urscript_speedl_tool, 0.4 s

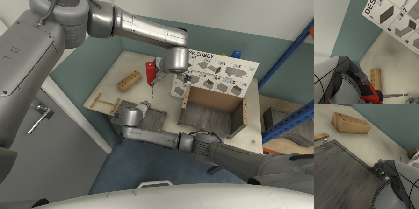R -99 767 417, -1 100 -3, 29 3 96, 104, tips 6 -38 116, 25 137 116, 7 137 118, -11 135 116. L -18 518 500, -50 86 -3, -2 -4 -100, 36, tips 14 -24 134, 22 -77 136, 6 -75 135, -10 -73 131. Base. Head -5 56. Camera 1573, 0 83 56, 100 0 0

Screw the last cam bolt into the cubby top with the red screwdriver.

speedl(in_tool([-0.001, 0.000, 0.000, 0.00, 0.00, 0.00]), a=5) # right
rq_move(0) # right
set_thumb([0.000, 0.002, -0.001]) # right
set_index([0.000, 0.000, 0.000]) # right
set_middle([0.000, 0.000, 0.000]) # right
set_ring([0.000, 0.000, 0.000]) # right
speedl(in_tool([0.146, 0.141, 0.017, 0.03, -0.03, 0.02]), a=5) # left
rq_move(205) # left
set_thumb([0.000, 0.000, 0.000]) # left
set_index([0.000, 0.000, 0.000]) # left
set_middle([0.000, 0.000, 0.000]) # left
set_ring([0.000, 0.000, 0.000]) # left
set_base([0.000, 0.000, 0.000])
set_head([0.00, 0.00])
